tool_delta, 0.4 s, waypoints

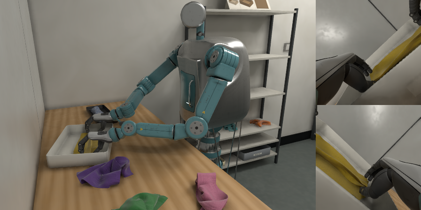R -361 500 1200, -54 84 -6, -84 -54 -9, 30, tips 15 22 124, 21 67 125, 4 66 125. L -321 500 966, -54 84 -6, 83 54 9, 26, tips 15 -24 124, 21 -66 126, 4 -66 126. Base. Camera 532, -1 29 96, 100 2 0

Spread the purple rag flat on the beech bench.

R499525442535500500506t500499500i500504500m500506500 L500475441464500500507t500501500i500494500m500494500 B500500500
